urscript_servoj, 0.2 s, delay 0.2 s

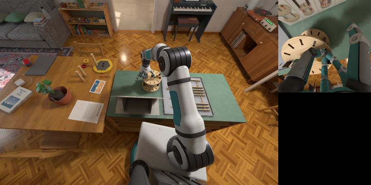R joints -26 52 78 0 49 0, 639 278 177, 1 0 -100, 90 43 1, 3, tips 0 -9 146, 89 -29 145, 6 8 147, -6 8 146, -89 -29 146. Torso joints 805. Base. Camera 10 203 935, 50 10 -86, 20 -98 0
servoj([-0.4472, 0.9009, 1.3669, -0.0025, 0.8577, 0.0050])
rq_move(250)
set_thumb([0.000, -0.009, 0.146])
set_index([0.089, -0.029, 0.145])
set_middle([0.006, 0.008, 0.147])
set_ring([-0.006, 0.008, 0.146])
set_little([-0.089, -0.029, 0.146])
set_torso([0.805])
set_base([0.000, 0.000, 0.0000])

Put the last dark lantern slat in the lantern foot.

servoj([-0.4471, 0.9042, 1.3687, -0.0023, 0.8526, 0.0051])
rq_move(255)
set_thumb([0.000, 0.004, 0.138])
set_middle([0.000, 0.000, 0.141])
set_ring([0.000, -0.004, 0.139])
